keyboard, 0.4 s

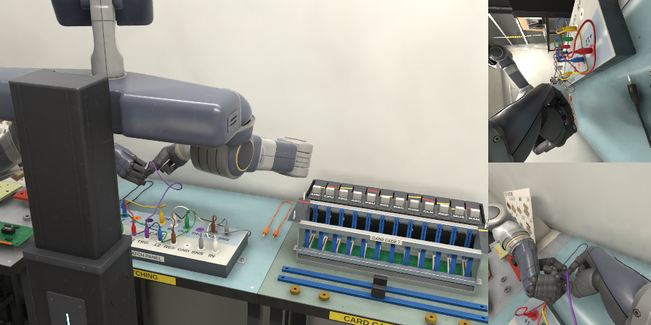R -282 658 1467, -74 64 -20, -13 16 98, 2, tips 15 35 125, 16 60 125, 6 43 74, -10 40 66, -21 39 60. L -288 688 1463, 74 61 27, -34 0 94, 0, tips 17 -37 107, 19 -51 108, 6 -44 66, -10 -41 59, -21 -41 54. Base. Camera 787, 0 39 92, 100 -1 0

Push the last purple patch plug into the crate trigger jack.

R> x2 thumb 3 27 -10 index 4 -23 -10 middle 0 0 -4 ring 0 0 -3 little 1 0 -4
